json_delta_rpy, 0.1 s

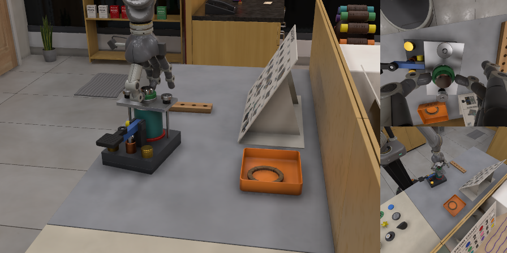R 533 279 167, 1 5 -100, 26 96 5, 49, tips 0 -38 158, 30 96 176, 0 34 160, -30 95 176. Base. Camera 812 -893 625, -12 90 -42, 99 13 -2

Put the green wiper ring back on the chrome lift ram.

{"arm": {"position": {"x": 0.0, "y": 0.0, "z": 6.6}}}
